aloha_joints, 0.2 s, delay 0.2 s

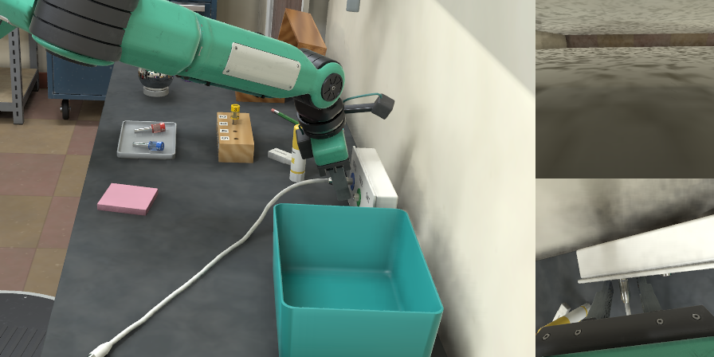R joints 87 40 -109 88 -91 43 -140, 695 -172 853, 28 35 -90, 19 -93 -30, 36. L joints 99 20 -88 74 -84 97 -125, 684 77 1086, 0 0 -100, 0 -100 0, 110. Torso joints 635. Camera 680 -1399 1424, -7 90 -43, 99 11 7
[1.722, 0.341, -1.543, 1.287, -1.459, 1.685, -2.186, 1.00, 1.521, 0.694, -1.895, 1.537, -1.580, 0.752, -2.444, 0.32, 0.635]

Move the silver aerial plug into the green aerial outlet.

[1.722, 0.341, -1.543, 1.287, -1.458, 1.685, -2.186, 1.00, 1.519, 0.692, -1.894, 1.533, -1.579, 0.751, -2.446, 0.00, 0.635]
